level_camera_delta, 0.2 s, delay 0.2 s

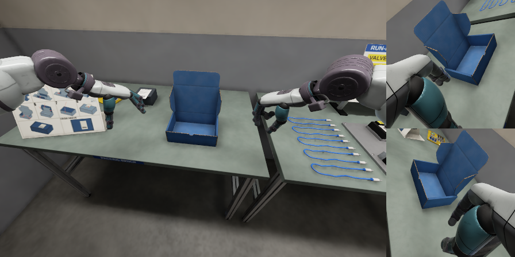R 268 375 401, 0 100 -1, -60 1 80, 16, tips 21 33 153, 23 83 155, 9 55 93. L -268 376 453, 0 100 1, -70 1 -71, 119, tips 21 14 152, 29 -127 154, 6 -130 154. Base. Camera 585, 0 70 72, 100 0 0

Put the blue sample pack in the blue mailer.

R500500500500500500499t500500500i500500500m500500499 L500500500t500500500i500498500m500501500 B497546468
